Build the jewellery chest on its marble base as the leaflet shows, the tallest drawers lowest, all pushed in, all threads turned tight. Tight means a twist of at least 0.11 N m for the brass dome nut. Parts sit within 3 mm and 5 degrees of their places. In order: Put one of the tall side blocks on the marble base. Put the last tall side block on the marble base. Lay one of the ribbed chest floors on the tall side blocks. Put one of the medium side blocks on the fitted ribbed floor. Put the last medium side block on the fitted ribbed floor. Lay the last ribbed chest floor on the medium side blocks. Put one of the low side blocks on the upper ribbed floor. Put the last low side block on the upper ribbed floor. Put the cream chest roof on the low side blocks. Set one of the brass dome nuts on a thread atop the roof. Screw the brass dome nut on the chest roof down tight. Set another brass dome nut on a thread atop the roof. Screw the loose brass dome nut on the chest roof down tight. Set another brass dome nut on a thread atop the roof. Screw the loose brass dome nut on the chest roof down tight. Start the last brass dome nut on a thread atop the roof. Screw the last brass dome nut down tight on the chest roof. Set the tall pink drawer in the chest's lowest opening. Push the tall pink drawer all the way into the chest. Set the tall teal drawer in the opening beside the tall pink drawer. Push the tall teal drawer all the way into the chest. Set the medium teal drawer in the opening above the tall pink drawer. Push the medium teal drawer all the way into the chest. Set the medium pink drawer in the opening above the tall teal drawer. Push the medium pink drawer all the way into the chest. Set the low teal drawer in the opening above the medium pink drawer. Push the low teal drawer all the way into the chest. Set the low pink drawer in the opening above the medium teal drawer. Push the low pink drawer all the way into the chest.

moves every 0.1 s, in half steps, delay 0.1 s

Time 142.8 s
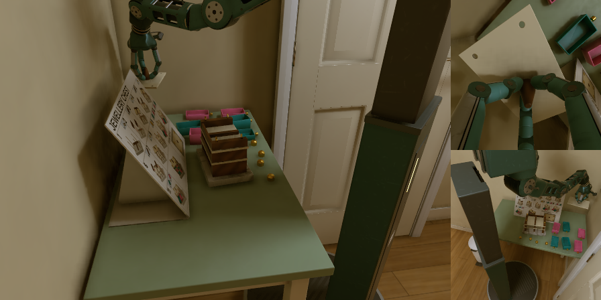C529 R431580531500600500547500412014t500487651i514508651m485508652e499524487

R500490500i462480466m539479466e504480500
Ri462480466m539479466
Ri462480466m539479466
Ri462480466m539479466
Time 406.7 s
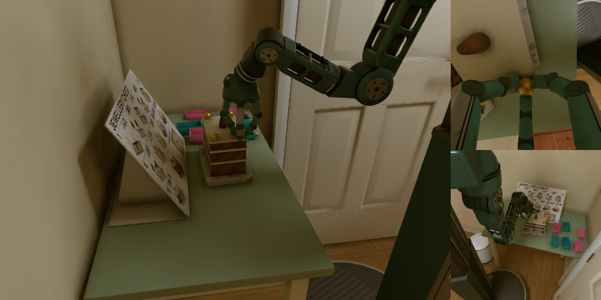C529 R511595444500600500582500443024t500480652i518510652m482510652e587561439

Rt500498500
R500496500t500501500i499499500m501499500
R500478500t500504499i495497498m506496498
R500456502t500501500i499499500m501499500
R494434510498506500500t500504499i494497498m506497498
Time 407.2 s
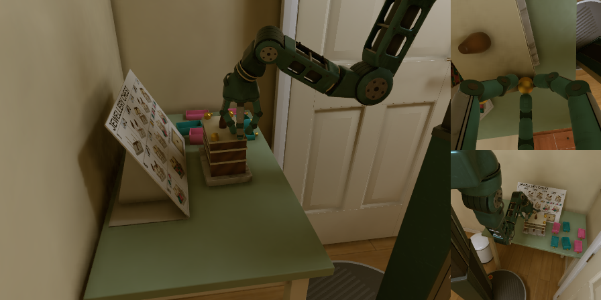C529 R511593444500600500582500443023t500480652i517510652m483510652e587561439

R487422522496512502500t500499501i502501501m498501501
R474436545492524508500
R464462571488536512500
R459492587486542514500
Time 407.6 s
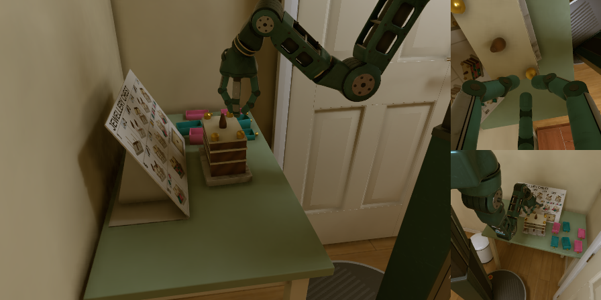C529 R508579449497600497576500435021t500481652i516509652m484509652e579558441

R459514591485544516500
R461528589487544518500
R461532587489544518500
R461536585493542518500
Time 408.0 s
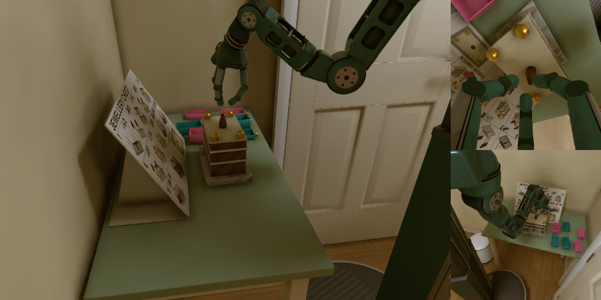C529 R499581467483598489552499415023t500480652i518510652m483510652e574556448

R463538583495542520500
R465544581495540520500
R469552579497536518500
R478566567500528514500
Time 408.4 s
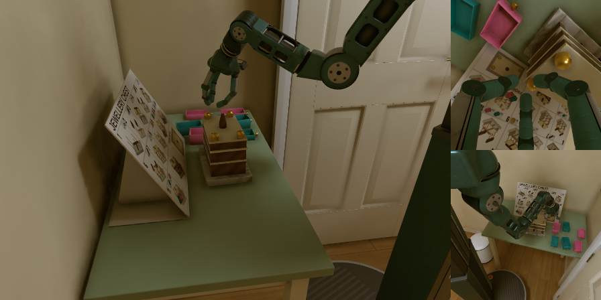C529 R491589485467594491524499403023t500480652i518510652m483510652e573555453

R484578551500522510500
R493582526502514508500
R502578504502508506500
R506562490502504502500
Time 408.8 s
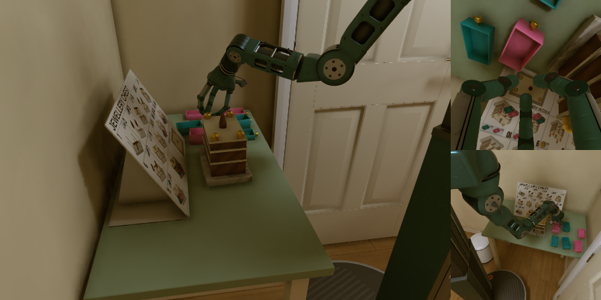C529 R487604497459591496507499400023t500480652i518510652m483510652e572554456

R504540486
R502520490
hold
hold
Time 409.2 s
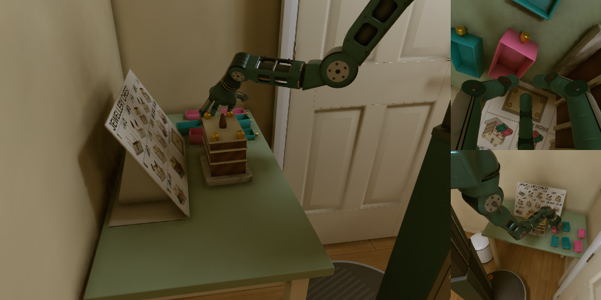C529 R488614495458591497506500400023t500480652i518510652m483510652e574555455

hold
R502522500
R502544500
R500550500
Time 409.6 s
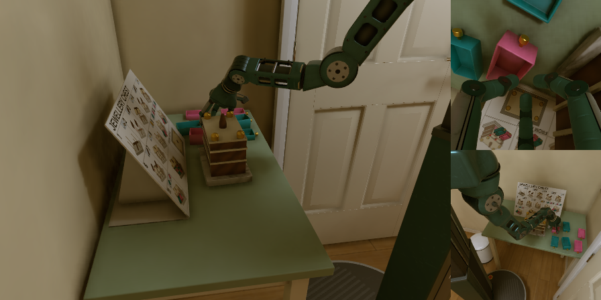C529 R488617495458591497506500400023t500480652i518510652m483510652e574555455

R498540500
R500522500
R500506500
hold
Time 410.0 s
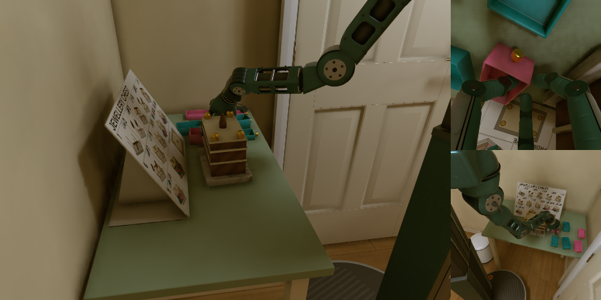C529 R487624495458591497506500400023t500480652i518510652m483510652e572554456

Rt500503500i498499500m502499500
Rt500505500i496498500m504498500
Rt500505500
Rt500505500i496498500m504498500
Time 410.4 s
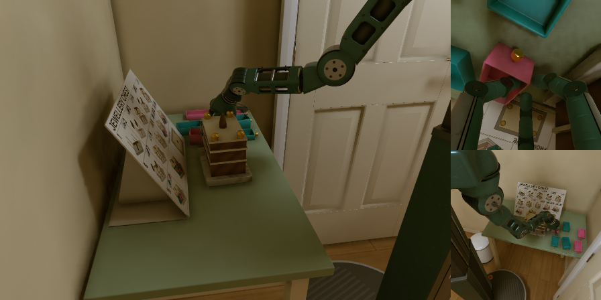C529 R488624495458591497506500400018t500484652i515509652m485509652e572554456

Rt500505500i496498500m504498500
Rt500505500i496498500m504498500
Rt500505500i496498500m504497500
Rt500500499i496498500m505497500
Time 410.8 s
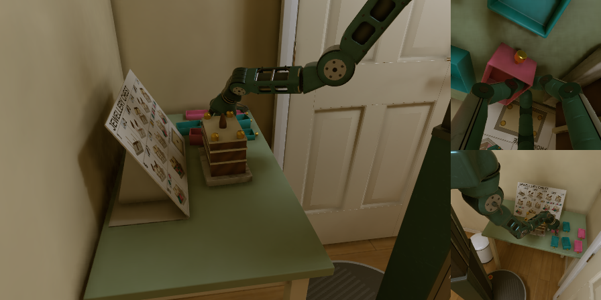C529 R488624495458591497506500400008t500489653i512507653m489506653e572554456

Ri495497500m500500499
Rt500500499i495497499m499500499
Rt500501500i495497500
Rt500507497i492495495m509495496
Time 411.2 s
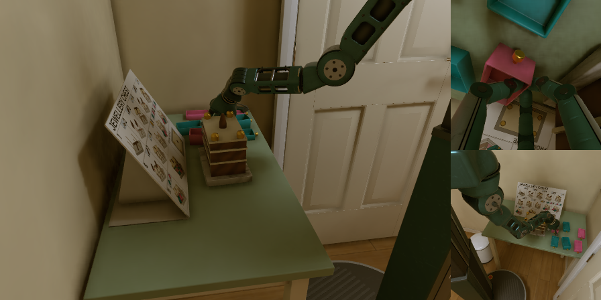C529 R488624495458591497506500400006t500487653i508505653m490506652e572554456

Rt500519489i477487482m525486484
Rt500530479i466481466m535480469
R500498500t500532476i465480462m535480464
R500484500t500531477i465480463m535480465
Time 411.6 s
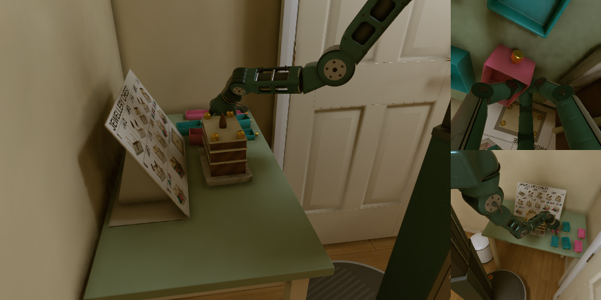C529 R488624495458591497506500400000t500490652i505503651m495503650e572554456

R500470500
R500466500
R500472500
R500484500
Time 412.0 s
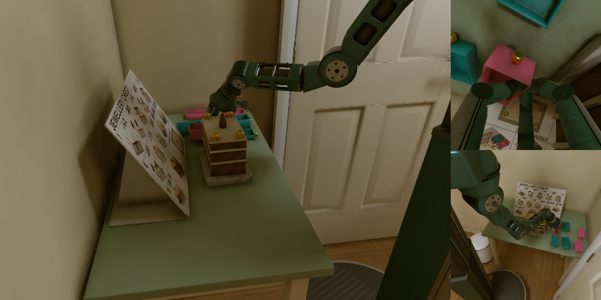C529 R488618495458591497506500400000t500490651i505503651m495503650e573555455

R500494500
hold
hold
R502474500
R504446500
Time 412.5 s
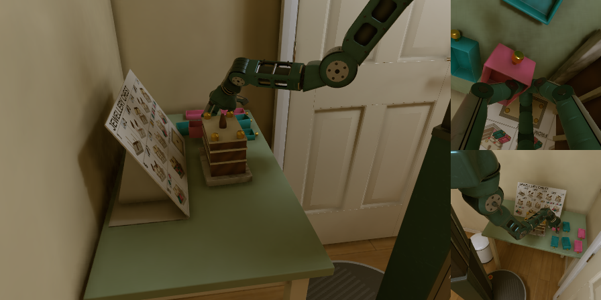C529 R487617495458591497506500400000t500490651i505503651m495503650e574555455

R508420498
R514404496500498500500
R526396493500496500500
R540398489500494500500
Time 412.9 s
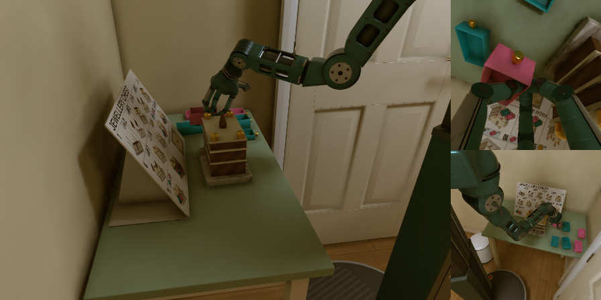C529 R489601495458591497506500400000t500490651i505503651m495503650e576556454

R559410484500492500500
R573422480498490500500
R589446479498488498500
R601470479498486498500
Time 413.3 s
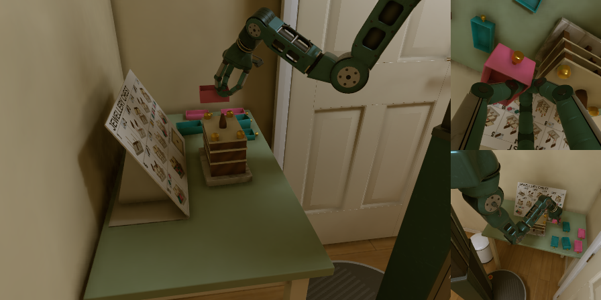C529 R501582491458590495511500401000t500490651i505503651m495503650e582558453

R607494478498486498500
R609512480500486500500
R605528482500486500500
R597542485500488498500
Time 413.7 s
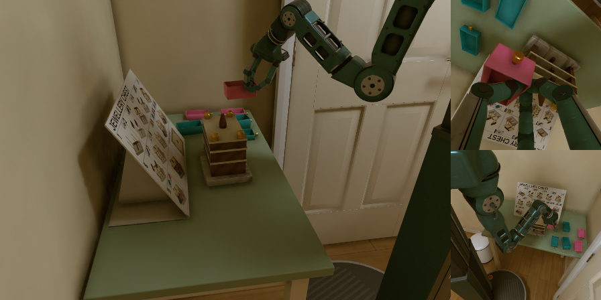C529 R523579487459591491521500402000t500490651i505503651m495503650e598563447

R571566486498492498500
R541590483500494500500
R513600468
R494598454500498500500
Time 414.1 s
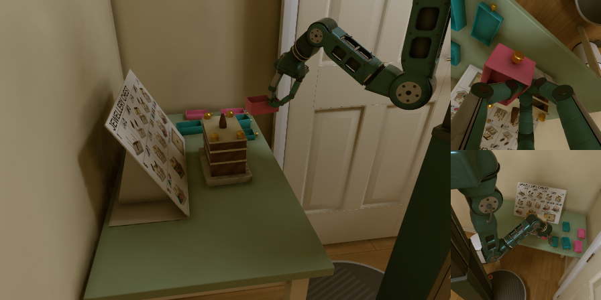C529 R538592483460591488528499404000t500490651i505503651m495503650e615563436

R486588447
R486580451
R489560464500500500500
R493540476
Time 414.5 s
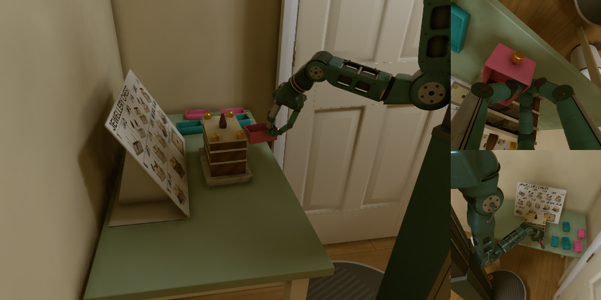C529 R536612473460591487529499404000t500490651i505503651m495503650e623562434

R494520488
R498506496
hold
hold
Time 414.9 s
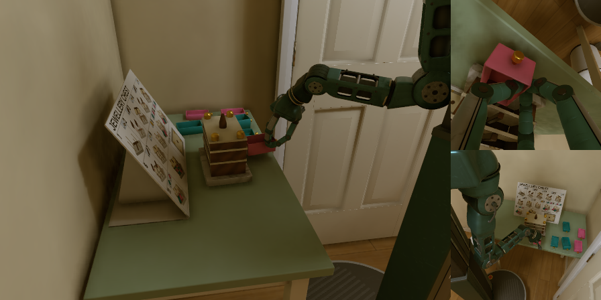C529 R535617470460591487529499404000t500490651i505503651m495503650e624562435

R498500500
R492500500
R488500500
R488500498
R490502498
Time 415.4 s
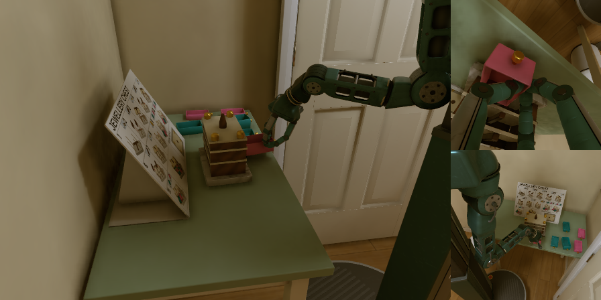C529 R534617470460591487529499404000t500490651i505503651m495503650e623562435

R490504498
R490506498
R490504498
R488502500
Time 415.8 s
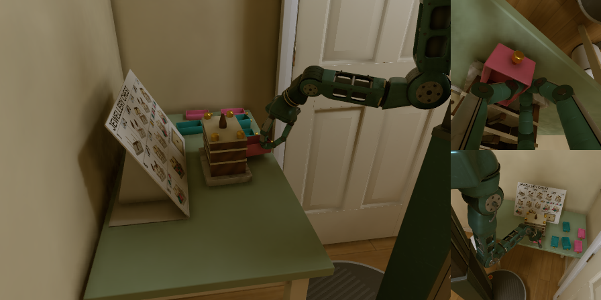C529 R531618469460591487529499404000t500490651i505503651m495503650e621562436

R488500500
R490502500500498502500
R490502502
R490502504500500504500
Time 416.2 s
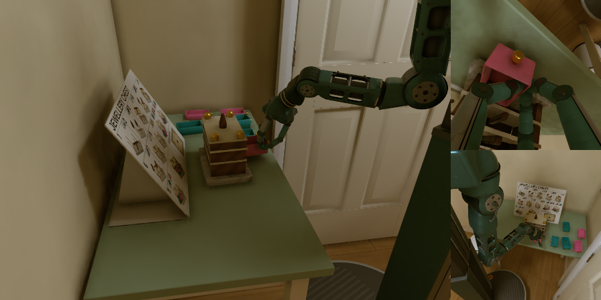C529 R529619469460591487530499404000t500490651i505503651m495503650e620563437

R490500500500504502500
R490500496500506500500
R488500494500508500500
R488500494500508500500
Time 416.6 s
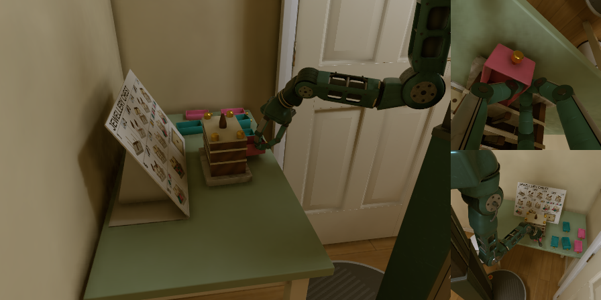C529 R527619469458590488527499404000t500490651i505503651m495503650e618563438

R488500496500506500500
R488500496500506500500
R488500496500506502500
R488500496500504502500
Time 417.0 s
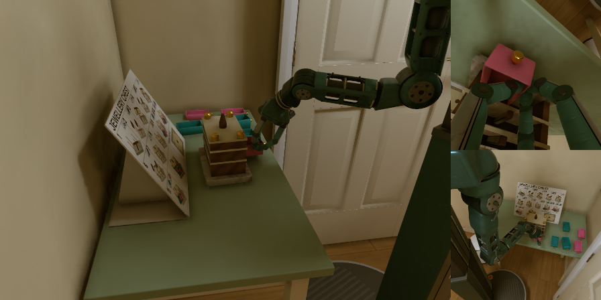C529 R525619467458590489523499403000t500490651i505503651m495503650e617563439

R486500496500504500500
R488500496500506500500
R490500494500506500500
R490500496
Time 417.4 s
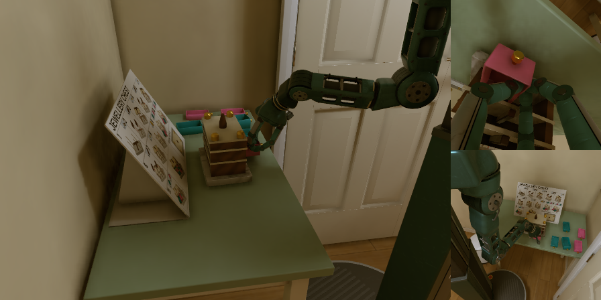C529 R523619466457590491519499402000t500490651i505503651m495503650e615563440

R494500498500502500500
hold
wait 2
Rt500528481i468481468m532482470
Rt500513493i483490488m516491489
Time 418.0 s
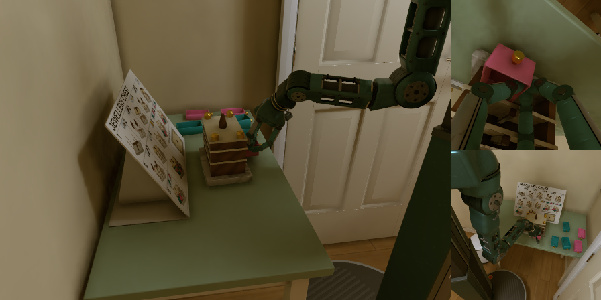C529 R522619466457590492517499402000t500490651i505503651m495503650e614563440

Rt500499500i499500500m501500500
Rt500499500i501500500m499500500
Rt500499499i501501499m499501499
Rt500499499i501501499m499501499
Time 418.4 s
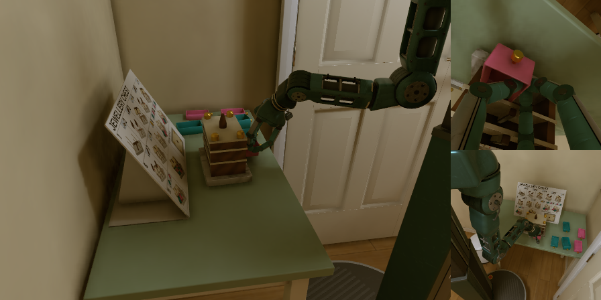C529 R522619466457590492517499402003t500487652i507504652m493504651e614563440

Rt500497499i502501499m498501499
Rt500494500i507504500m494503501
Ri507504501m492504502
Rt500498501m494503502
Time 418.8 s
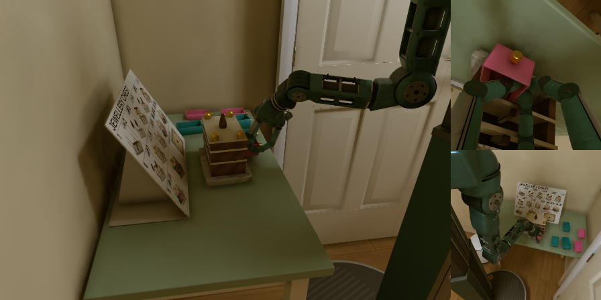C529 R522619466457590492517499402012t500482651i511506651m489506651e614563440

Rt500499501i501500501m499501501
R508486502t500503501i497498501m503498501
R518466505t500504500i496498500
R535466519t500505500i495497500m504497500
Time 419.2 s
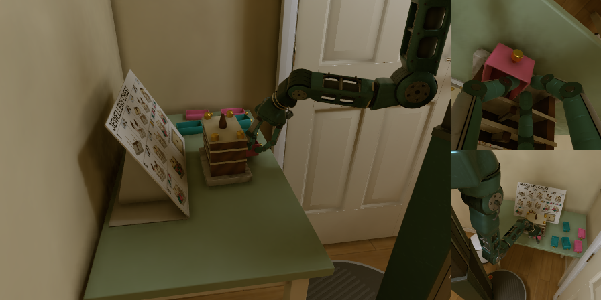C529 R523617466457590492517499402015t500482653i513507653m487508653e615563440

R553478540t500505500i495497500m505497500
R558500552t500505500i495497500m505497500
R554520550t500505500i495497500m505497500
R535540533t500505500m505497499
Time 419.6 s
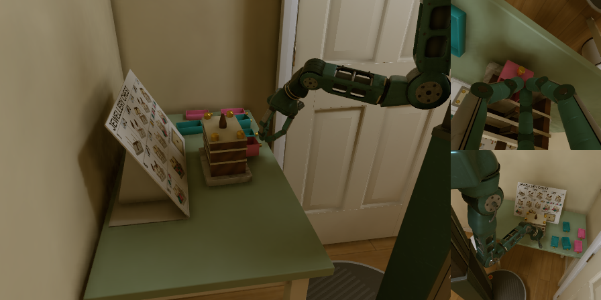C529 R532613473457590492518499402004t500488652i508504653m491505653e621562436

R510552512t500505500i497498499
R486540500t500505500
R468516495t500504498i493496496m507496496
R462502493t500504497i492496496m508495496
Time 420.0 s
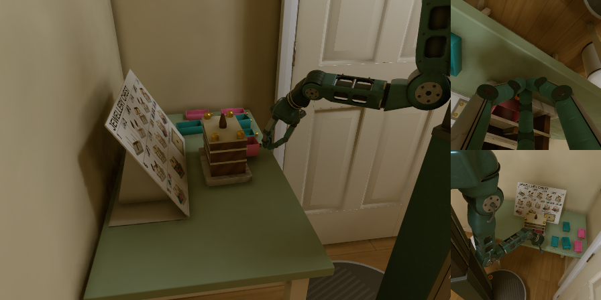C529 R534622477457590492518499402000t500492654i507504654m493504654e621562435

R460500493t500504497
R460498493
R458498493500500500500
R458500495i493496496
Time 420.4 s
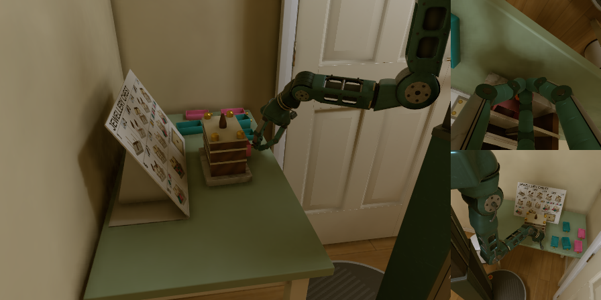C529 R526622475457590492518499402000t500492653i506504654m494504654e616563438

R466500495m507496496
R476498495m506496496
R484498495i494496496
R490500498
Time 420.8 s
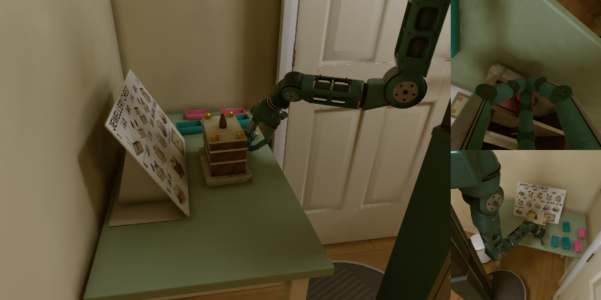C529 R519622474457590492518499402000t500492653i506504654m494504654e610563441

R490500498
R492500500
hold
hold
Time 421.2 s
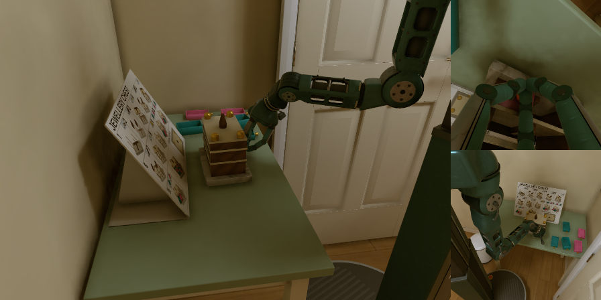C529 R518622474457590492518499402000t500492653i507504653m494504653e608563441

R520494505i494497496m505497496
R536484511t500502498i497498497m503498497
R529466531500498500500t500495500i505503499m496503499
R508452554500496500500t500489500i511506500m489506500
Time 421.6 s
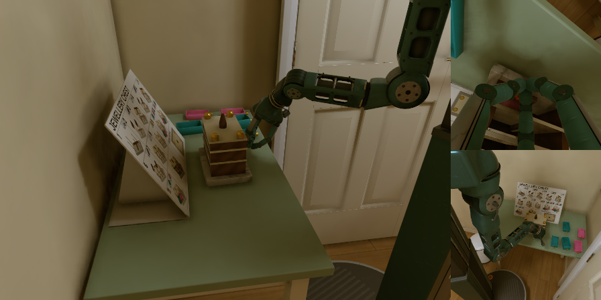C529 R522620475457590491518499402000t500491652i507504653m493504653e611563440

R493458580500492498500t500489500i512507500m488507500
R489474596500490498500
R488484604502488498500t500497500i504502500m496502500
R490486604502488500500
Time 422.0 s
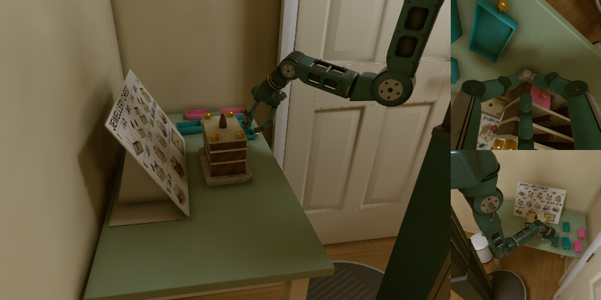C529 R521612493458590489524499403025t500480652i518511652m482511652e605563443

R494486606502488500500
R496488604502488498500
R497496596502488498500
R499508582502492500500i499499500m501499500
